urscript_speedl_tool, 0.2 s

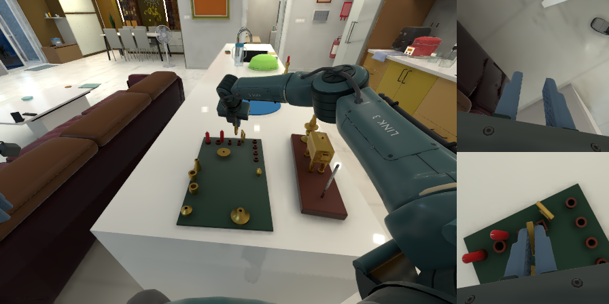R 34 359 648, 15 85 51, 96 1 -29, 7. L -522 365 243, -1 100 -1, 59 0 -80, 27. Base. Head -22 38. Camera 486, 0 62 79, 100 0 0

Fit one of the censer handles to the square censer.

speedl(in_tool([0.060, 0.139, -0.073, -0.35, 0.01, 0.58]), a=5) # right
rq_move(255) # right
speedl(in_tool([0.000, 0.000, 0.000, 0.00, 0.00, 0.00]), a=5) # left
rq_move(193) # left
set_base([0.000, 0.000, 0.00])
set_head([0.00, 0.00])
